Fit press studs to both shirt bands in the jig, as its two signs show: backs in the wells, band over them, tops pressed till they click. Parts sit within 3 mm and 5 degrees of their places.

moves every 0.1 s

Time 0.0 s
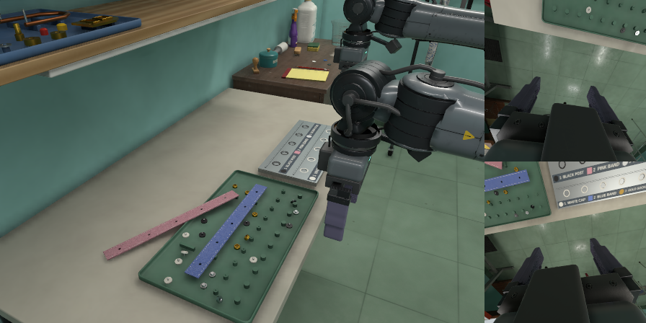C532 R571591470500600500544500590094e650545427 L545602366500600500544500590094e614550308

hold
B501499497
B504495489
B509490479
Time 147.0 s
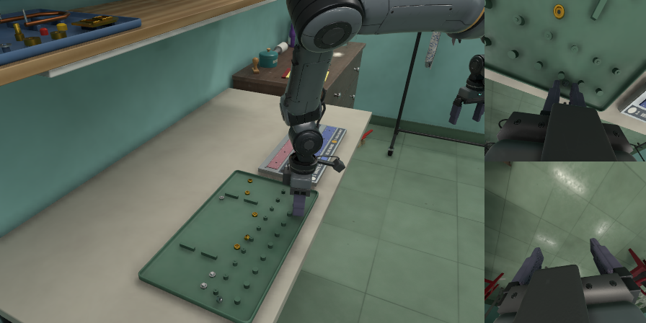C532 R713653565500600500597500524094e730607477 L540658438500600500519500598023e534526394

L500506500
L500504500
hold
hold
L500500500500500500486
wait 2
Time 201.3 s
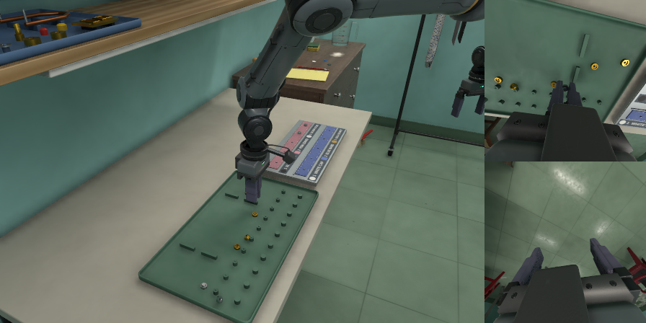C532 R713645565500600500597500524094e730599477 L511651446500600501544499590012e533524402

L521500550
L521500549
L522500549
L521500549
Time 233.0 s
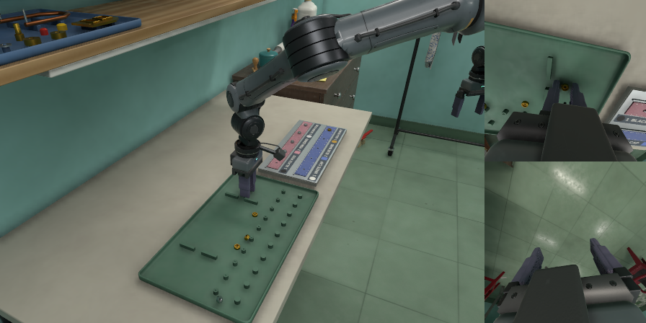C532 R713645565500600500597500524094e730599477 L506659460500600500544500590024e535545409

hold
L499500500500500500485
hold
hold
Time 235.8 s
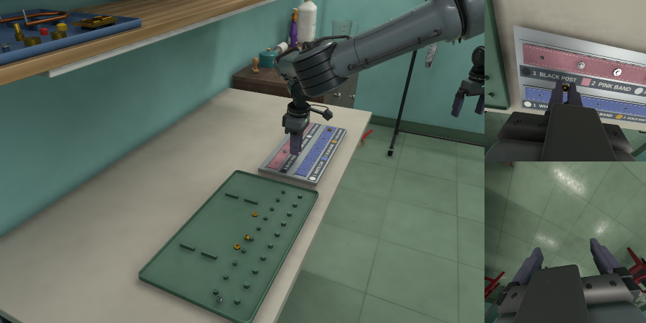C532 R713645565500600500597500524094e730599477 L547651506500600500544500590013e545562436

L536500539
L536500539
L535500538
L534501537
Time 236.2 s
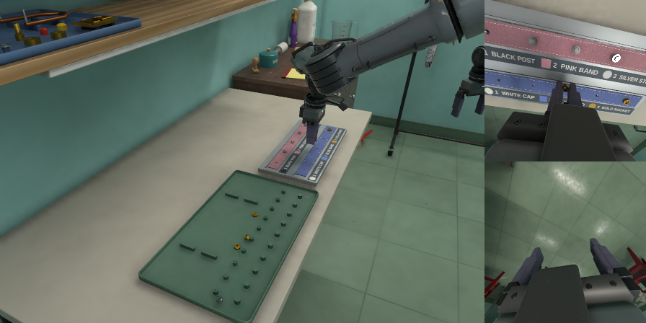C532 R713645565500600500597500524094e730599477 L563651524500600500544500590013e555566454

L531502534
L525503527
L517504519
L510504511
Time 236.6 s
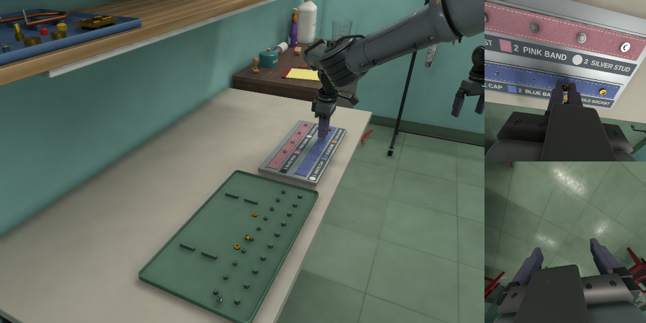C532 R713645565500600500597500524094e730599477 L574652537500600500544500590013e565566466

L505503505
hold
hold
hold
hold
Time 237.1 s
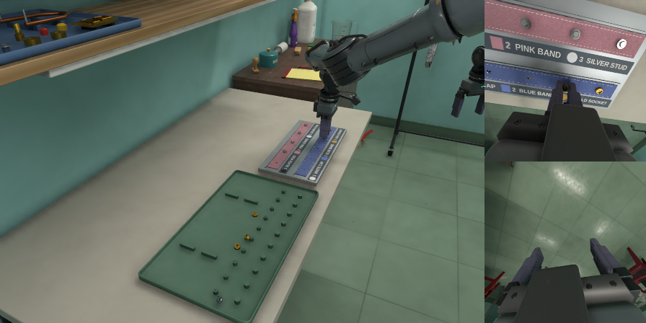C532 R713645565500600500597500524094e730599477 L575653538500600501544500590013e566566467

L500503500
L500506499
L500507499
L500505500500500500510
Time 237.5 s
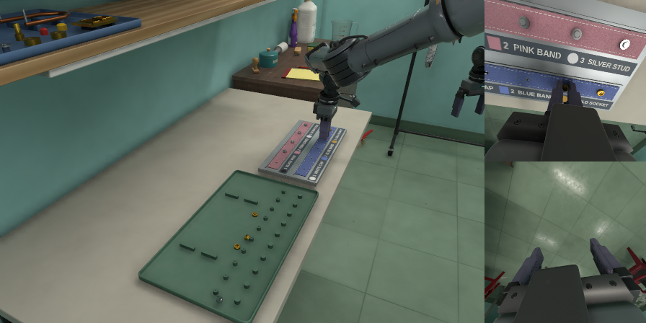C532 R713645565500600500597500524094e730599477 L575655538500600500544500590013e567567467

L500502500500500500506
hold
L500500500
hold
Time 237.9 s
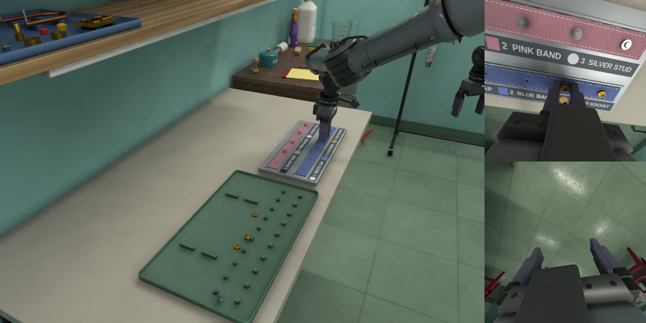C532 R713645565500600500597500524094e730599477 L575655538500600500544500590019e567567467

hold
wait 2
L500497500
L500495500
L500495500
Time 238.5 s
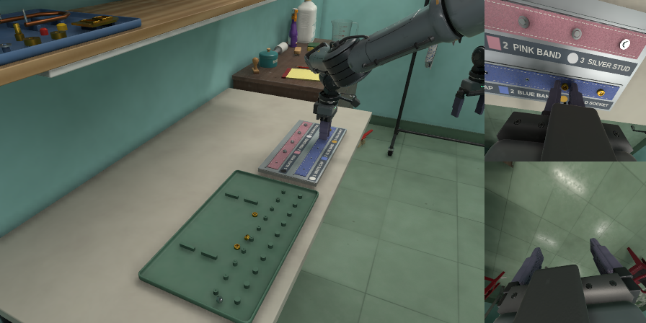C532 R713645565500600500597500524094e730599477 L575654538500600501544500590019e567567467

L501497500
hold
hold
L500500500500500500481
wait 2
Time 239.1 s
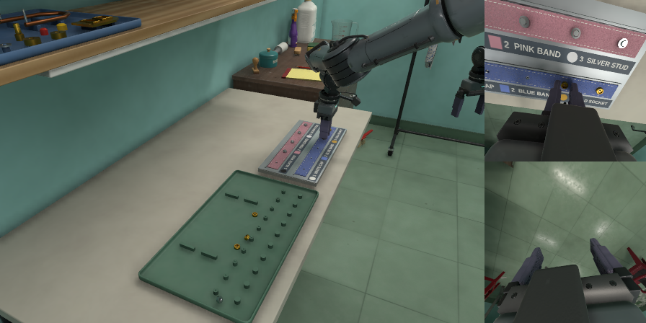C532 R713645565500600500597500524094e730599477 L575653538500600501544500590019e566567467

hold
hold
hold
hold
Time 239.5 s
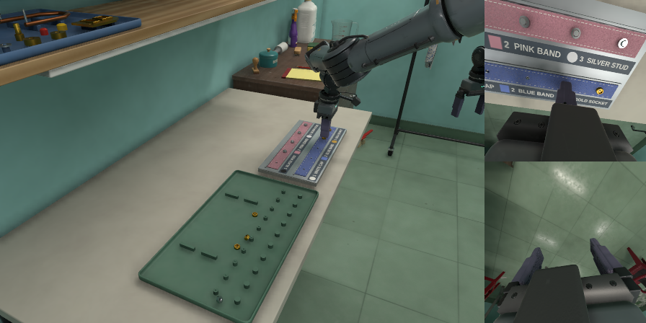C532 R713645565500600500597500524094e730599477 L575653538500600501544500590000e566567467

L500503500
L500506500
L500508499
L500510499
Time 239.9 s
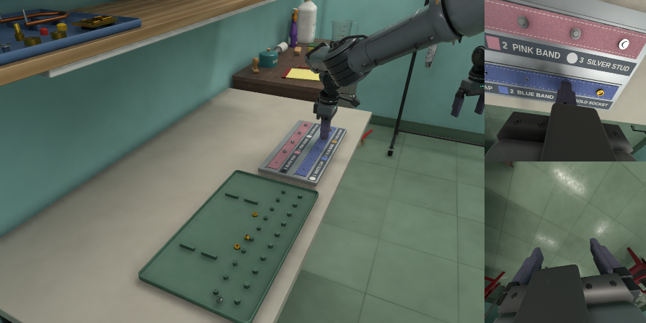C532 R712645565500600500597500524094e730599477 L575654538500600501544499590000e567567468

L501513498
L501515498
L501516497
hold
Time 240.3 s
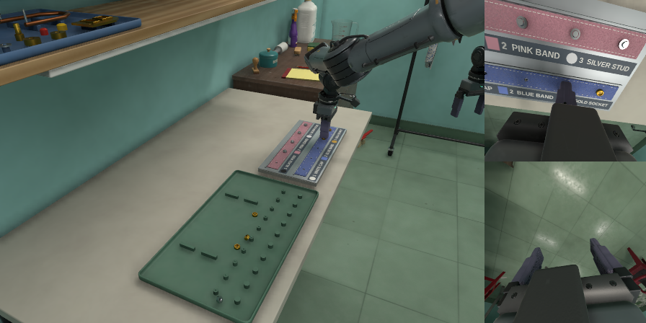C532 R712645565500600500597500524094e730599477 L575655538500600500544500590000e567567468

hold
hold
L501507497
L500498496
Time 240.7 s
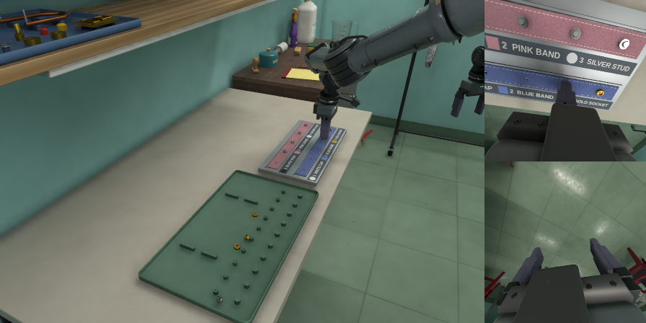C532 R713645566500600500597500524094e730599477 L575655538500600500544500590000e567567468

L493491487
L485487477500500500510e476496478
L476491466500500500507e470495468
L472497459500500500508e466491462
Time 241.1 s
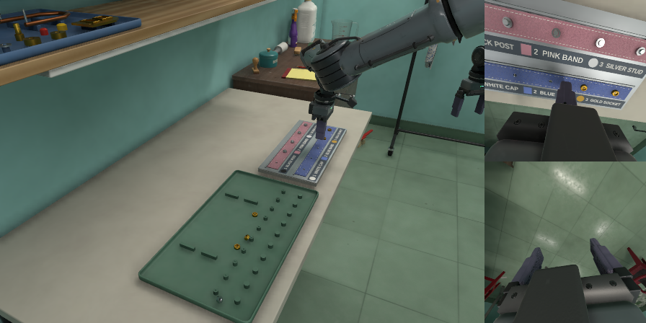C532 R712645566500600500597500524094e730599477 L568650526500600500544500590000e558566458

L471500455e467489459
L471500455500500500509
L470500456
L470501456500500500507
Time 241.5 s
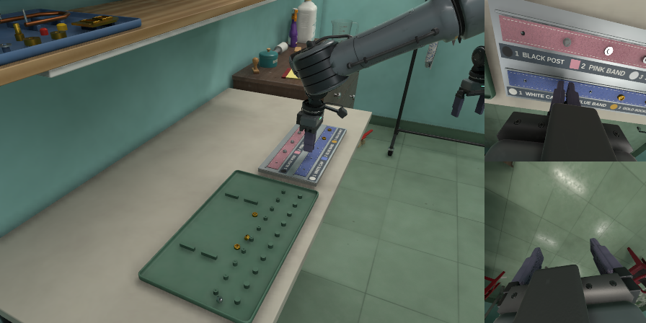C532 R713645565500600500597500524094e730599477 L555651506499600501544500590011e545561439

L471501456
L471500455
L470500456
L470500456500500499505
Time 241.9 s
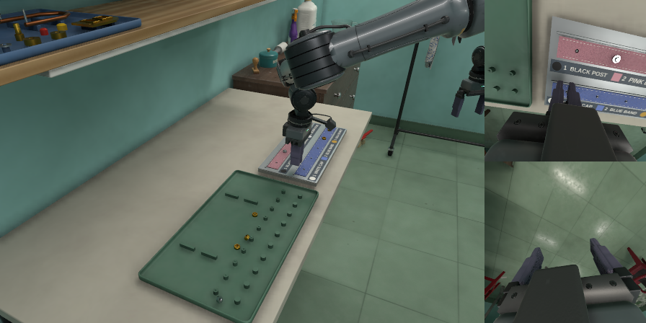C532 R713645565500600500597500524094e730599477 L542651485500600500544500590016e538552421

L471500456
L471500456
L470501455
L470500455500500500505
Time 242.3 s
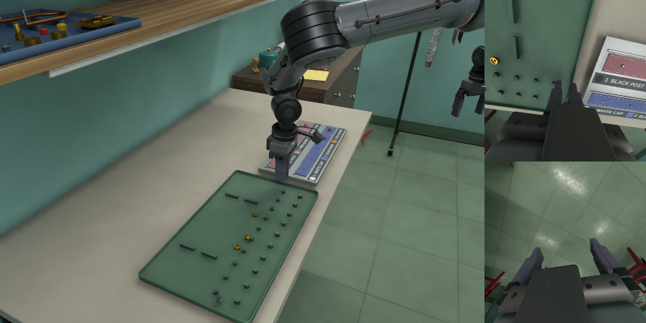C532 R713645565500600500597500524094e730599477 L530651465500600500544500590021e534538407

L470500456
L471500456
L472501457
L473503460
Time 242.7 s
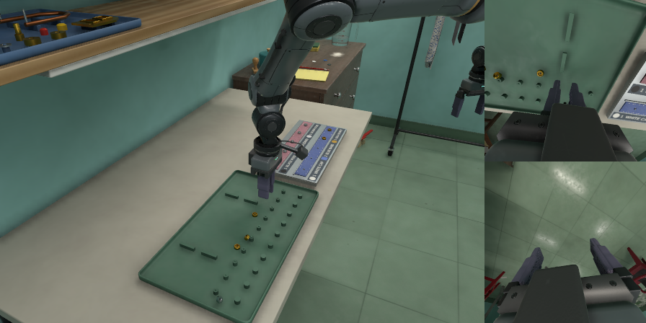C532 R713645565500600500597500524094e730599477 L517651446500600500544500590021e533524401

L479505468
L486506478500500500503
L491505487
L495504493
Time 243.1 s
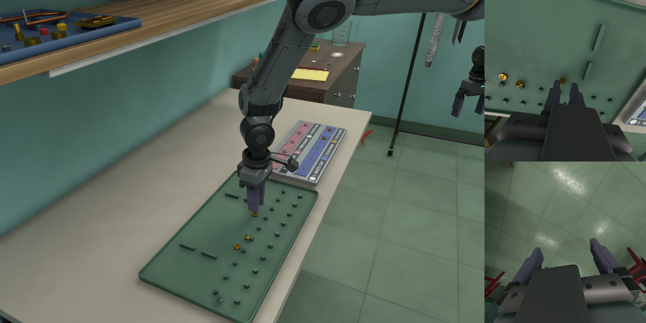C532 R713645565500600500597500524094e730599477 L511653437500600501544499590021e533521400

hold
hold
hold
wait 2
L500505499
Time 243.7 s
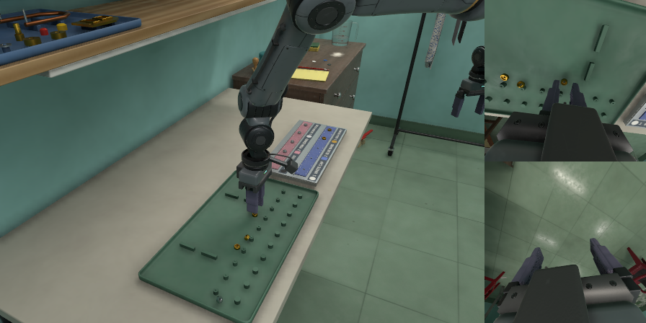C532 R713645565500600500597500524094e730599477 L511653436500600501544500590024e533521400

L500510499
L500511499
L499510499
L500508500
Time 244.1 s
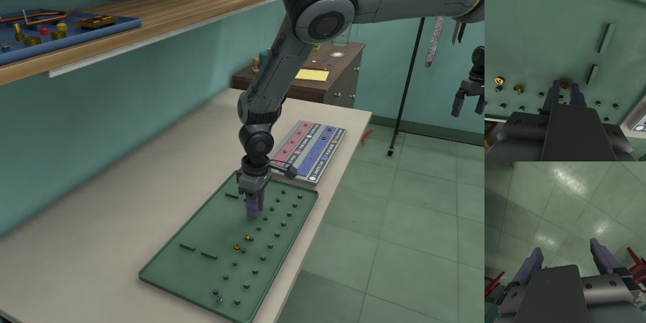C532 R713645565500600500597500524094e730599477 L511658436500600501544499590024e533525401

L500505500
hold
hold
L500500500500500500485
hold
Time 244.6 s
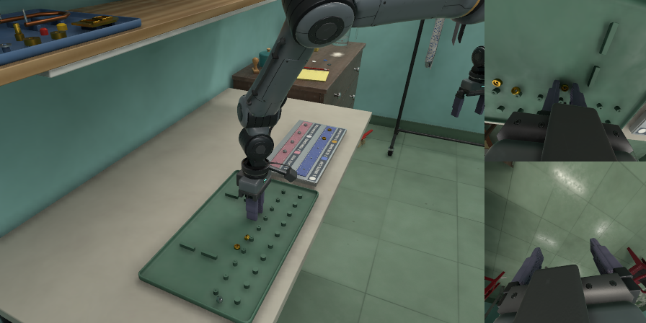C532 R713645565500600500597500524094e730599477 L511659436500600501544500590024e533526401

hold
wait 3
L500500500500500500494
hold
hold
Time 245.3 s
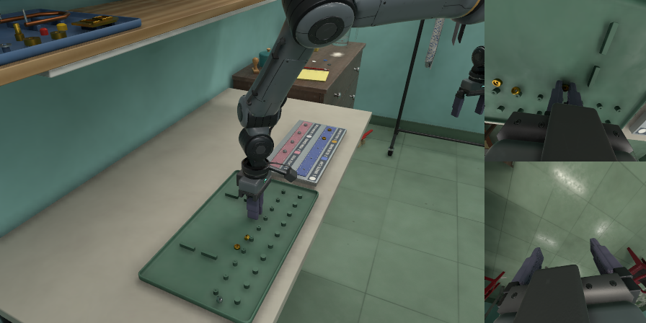C532 R713645565500600500597500524094e730599477 L511659436500600501544500590014e533526401

L500491500
L501483502
L505480508
L512483517
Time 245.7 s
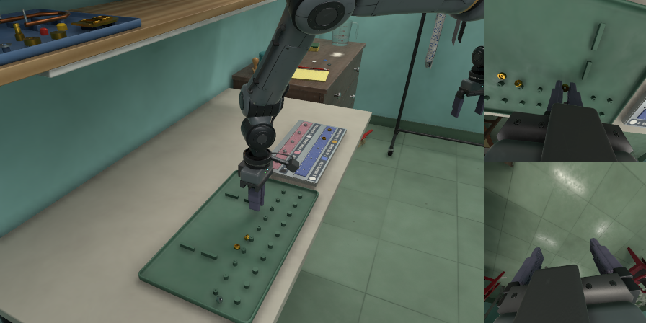C532 R712645565500600500597500524094e730599477 L513652439500600501544500590014e533521401

L520490529
L526497538
L529500543
L529501543
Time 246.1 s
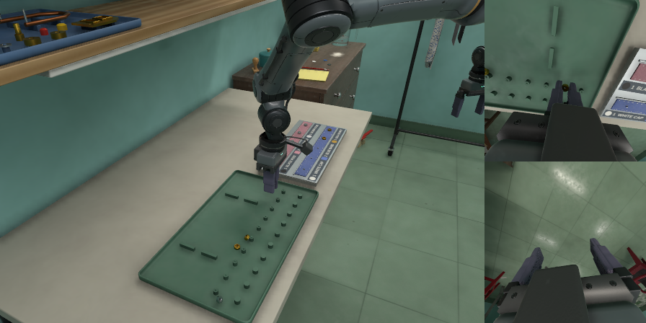C532 R713645565500600500597500524094e730599477 L524651456500600501544499590014e533527402

L529501543
L529500542
L529500542e505532523
L529500543
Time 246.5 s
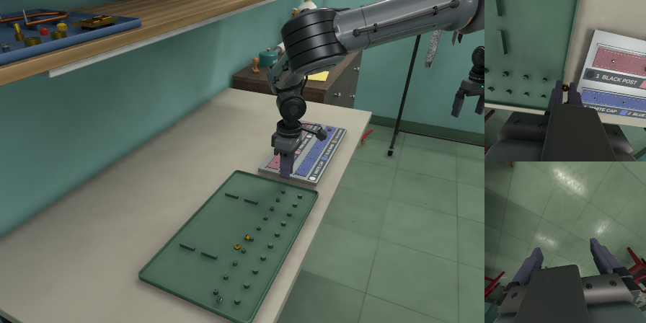C532 R713645565500600500597500524094e730599477 L536651475500600501544499590014e534542410

L529500543
L529500542
L529500542
L529500543
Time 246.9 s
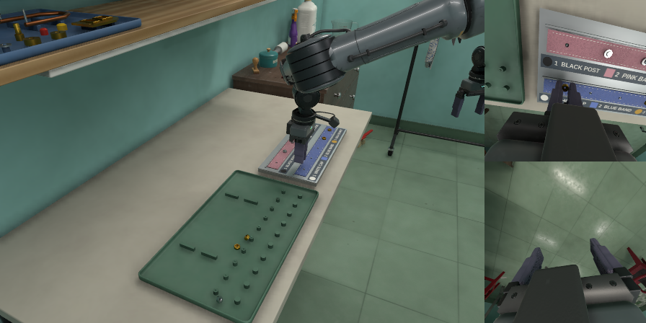C532 R713645565500600500597500524094e730600477 L549651494500600501544499590014e539555424

L529500543
L529500542
L528501540
L526502537
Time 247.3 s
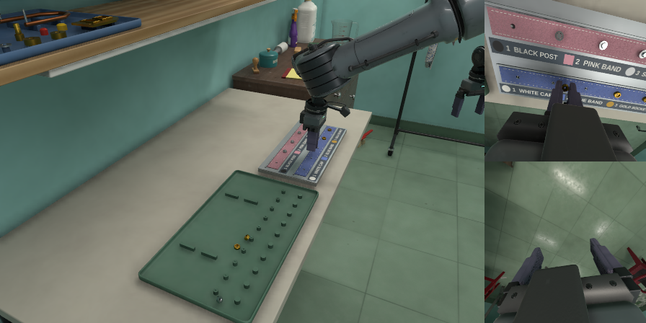C532 R713645565500600500597500524094e730600477 L561651513500600500544500590014e547563441

L520503529
L514504520
L508504511
L504503506
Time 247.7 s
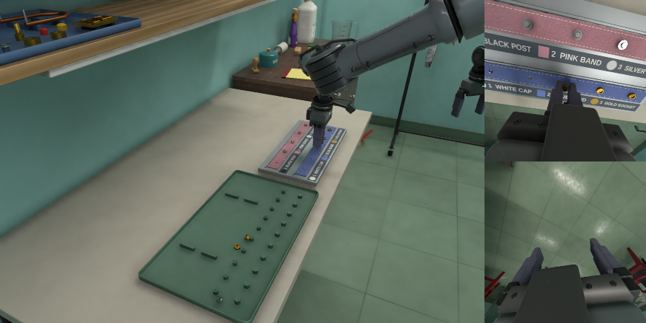C532 R713645565500600500597500524094e730600477 L567653521500600500544500590014e553566451

hold
hold
hold
hold
L501503499
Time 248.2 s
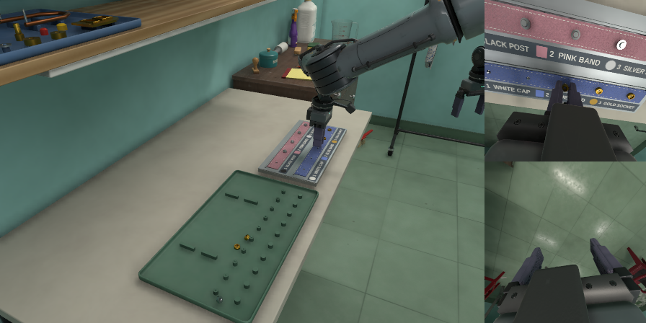C532 R713645565500600500597500524094e730600477 L567653521500600501544499590014e554566452

L501507499
L500507499
L500504499500500500510
L500502500500500500506
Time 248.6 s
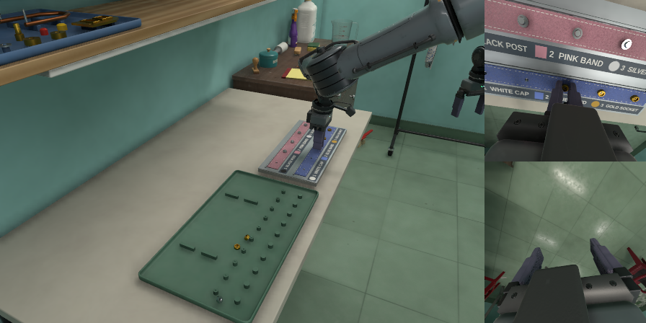C532 R713645565500600500597500524094e730600477 L567655521500600500544500590014e554567451

L500501500
hold
hold
hold
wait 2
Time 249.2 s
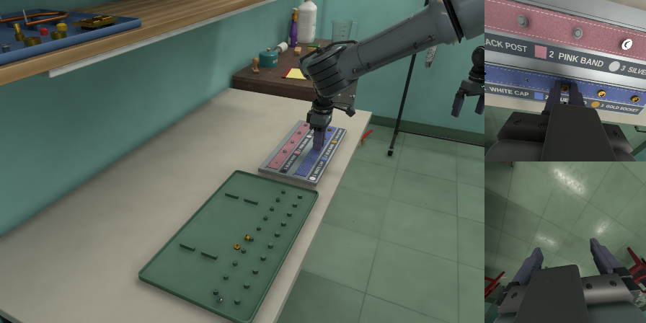C532 R713645565500600500597500524094e730600477 L567655521500600501544499590020e554567451

L500497500
L500495500
L500495501
L500497501
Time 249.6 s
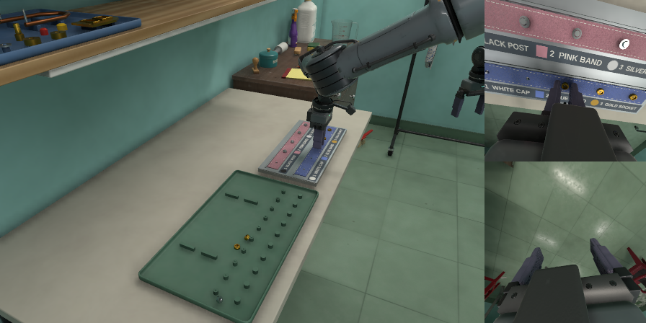C532 R713645565500600500597500524094e730600477 L567654521500600500544500590020e554567451

L500498501
hold
L500500500500500500480
L500500500
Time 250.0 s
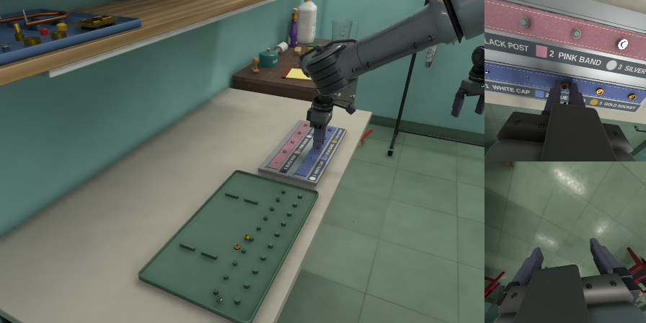C532 R713645565500600500597500524094e730600477 L567653521500600500544500590020e554567451

hold
hold
hold
hold
L500502500
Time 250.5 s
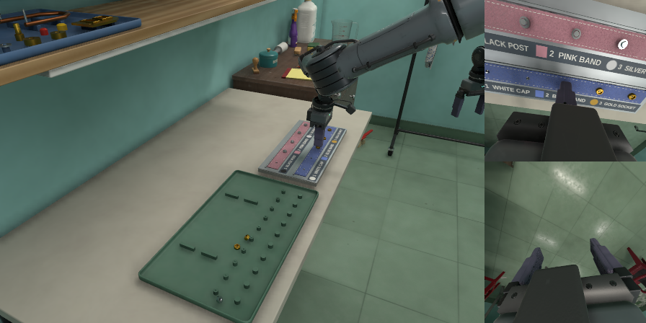C532 R713645565500600500597500524094e730600477 L567653521500600500544500590000e554567451

L500505500
L500507500
L500508499
L501511498
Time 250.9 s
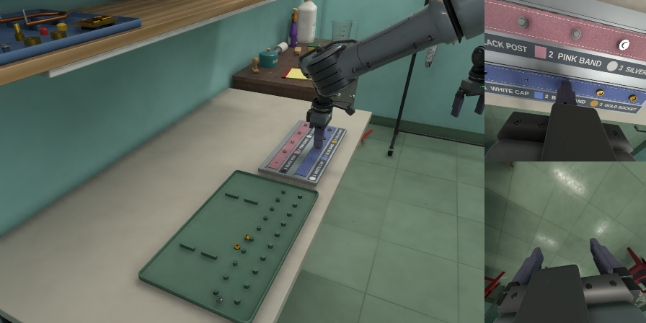C532 R712645565500600500597500524094e730599477 L567654521500600501544499590000e554567452

L501515498
L501516497
hold
hold
